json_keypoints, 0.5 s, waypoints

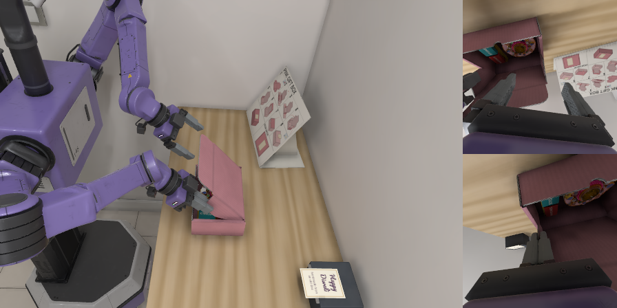R 513 -181 122, 74 1 -67, 3 100 4, 5. L 458 2 200, 72 9 -69, 19 93 32, 94. Base. Camera 512 -731 840, 6 73 -68, 100 0 10
{"right": {"points": [423.6, -182.2, 202.9, 512.3, -193.5, 121.9, 513.0, -168.5, 123.0]}, "left": {"points": [371.8, -8.5, 282.6, 468.5, 55.2, 217.7, 446.9, -50.3, 181.4]}, "base": [0.0, 0.0, 0.000]}

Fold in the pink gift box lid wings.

{"right": {"points": [424.2, -182.1, 202.3, 512.9, -190.8, 121.4, 513.4, -170.8, 122.3]}, "left": {"points": [406.9, -56.6, 369.4, 518.2, -10.4, 313.5, 447.5, -65.7, 243.2]}, "base": [-0.1, 0.0, 0.000]}
